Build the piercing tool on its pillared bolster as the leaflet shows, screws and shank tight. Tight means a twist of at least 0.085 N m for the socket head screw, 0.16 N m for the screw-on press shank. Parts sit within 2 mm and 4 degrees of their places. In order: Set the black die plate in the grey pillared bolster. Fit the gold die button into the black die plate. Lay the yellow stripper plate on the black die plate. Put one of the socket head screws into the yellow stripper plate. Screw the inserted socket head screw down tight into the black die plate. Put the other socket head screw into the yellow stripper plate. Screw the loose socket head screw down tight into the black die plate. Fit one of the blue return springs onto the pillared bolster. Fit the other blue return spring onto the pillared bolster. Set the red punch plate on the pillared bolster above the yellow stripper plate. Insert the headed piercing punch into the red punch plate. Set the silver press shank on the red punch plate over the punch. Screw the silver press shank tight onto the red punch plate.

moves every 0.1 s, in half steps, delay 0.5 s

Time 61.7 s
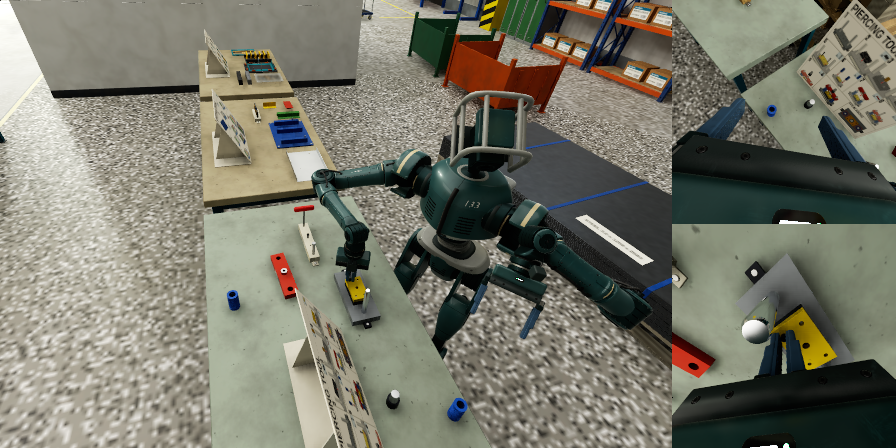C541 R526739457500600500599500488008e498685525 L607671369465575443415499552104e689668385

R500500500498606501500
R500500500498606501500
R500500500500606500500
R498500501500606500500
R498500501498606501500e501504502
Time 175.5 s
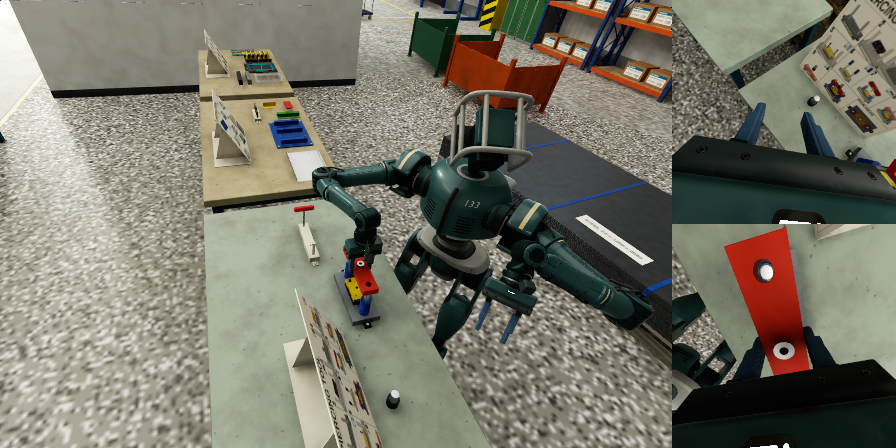C541 R533718449501600501405501469052e499675515 L606682368465575443415500552051e693671387

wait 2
R502492501501498502500
R502496501
R502498499
R500500500
R501500502
R501500502
R502500499
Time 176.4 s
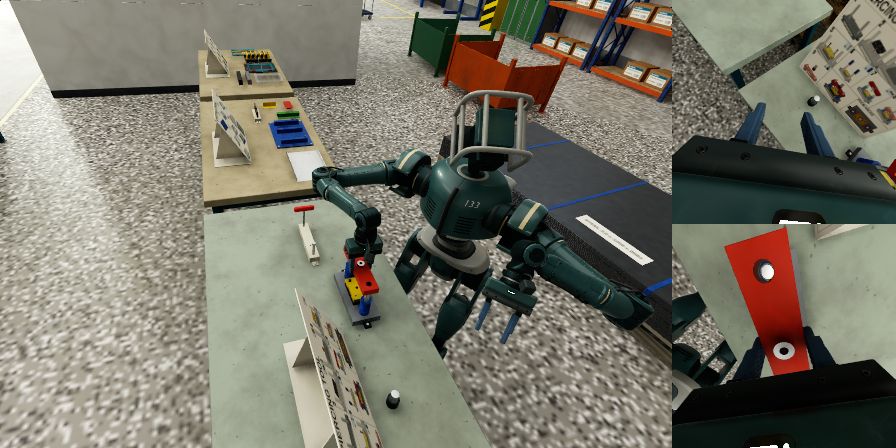C541 R533718449500600501405500469052e499675514 L606682369465575443415500552051e693671386

R502500499
R502500501
R502498501
R502498501
R502500499
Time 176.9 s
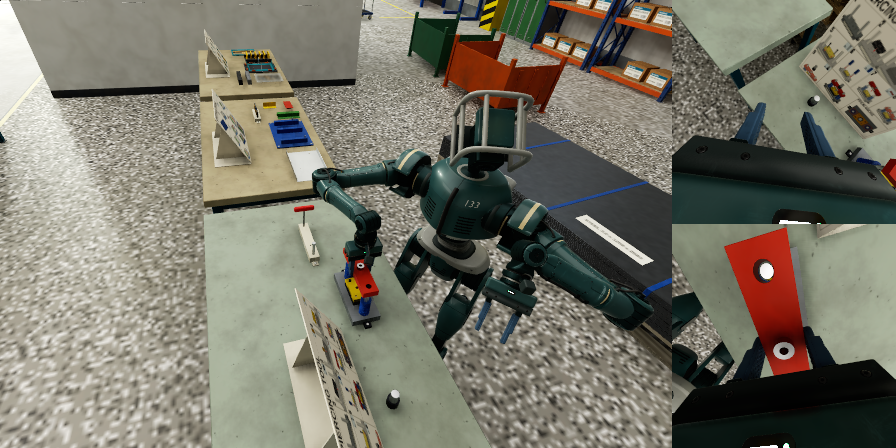C541 R533721449500600501405500469052e499676515 L606682369465575443415500552051e693671387

R502500501
R502500501
R502500501
R502500501
R502500501
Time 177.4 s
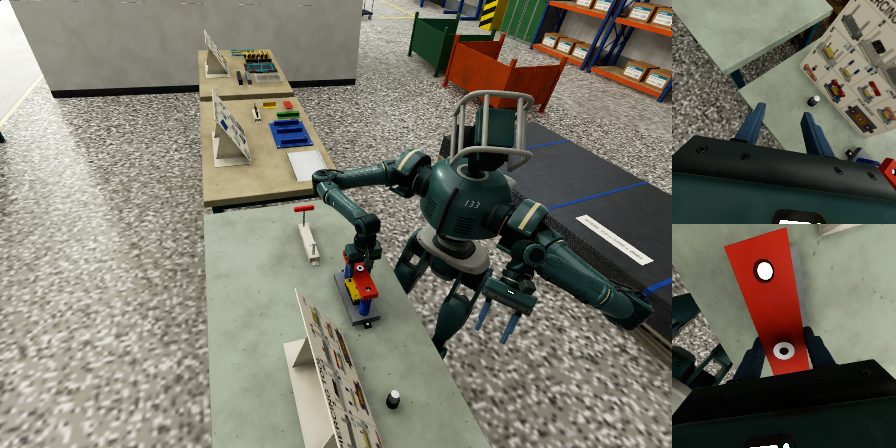C541 R533724449500600501405500468052e499678515 L606682368465575443415500552051e693671386

R502500501
R502500499
R502498499
R502498501
R502500501
